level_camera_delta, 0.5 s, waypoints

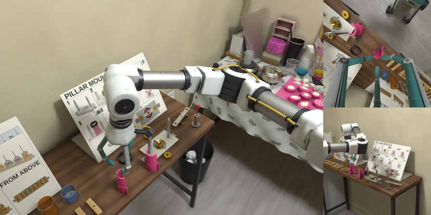R -133 653 478, -13 99 5, -53 -2 -85, 33, tips 0 -23 200, 20 12 199, -20 12 199. Base. Camera 798, 0 65 76, 100 0 0

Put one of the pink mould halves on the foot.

R491512484490522489501t500500500i500500500m500500500 B500500500
